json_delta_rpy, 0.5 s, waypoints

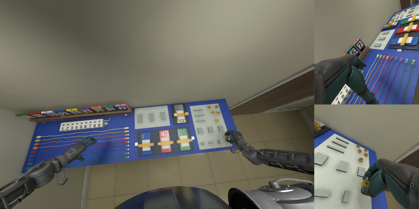R 191 -531 51, 0 0 -100, 93 -38 0, 20, tips 15 29 125, 24 64 125, 6 65 125, -10 42 57. L 252 414 155, 0 0 -100, -82 57 0, 96, tips 15 12 123, 21 -106 124, 4 -106 125, -13 -107 122. Base. Head -9 69. Camera 215 -8 864, 36 -5 -93, -15 -99 0

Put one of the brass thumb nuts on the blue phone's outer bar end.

{"right": {"position": {"x": 6.8, "y": 83.2, "z": 33.6}, "rotation": {"roll": 0.2, "pitch": -0.1, "yaw": 16.6}, "grip": 0.05, "thumb": {"thumb_x": 0.9, "thumb_y": 14.1, "thumb_z": -4.0}, "index": {"index_x": -0.6, "index_y": -5.4, "index_z": -1.6}, "middle": {"middle_x": 0.0, "middle_y": -7.0, "middle_z": -2.0}, "ring": {"ring_x": -0.8, "ring_y": 0.7, "ring_z": -0.5}}, "left": {"position": {"x": 0.0, "y": 0.1, "z": 0.0}}, "base": {"forward": -0.1, "left": 0.0, "turn_left": 0.0}, "head": {"pan": -0.1, "tilt": 0.0}}
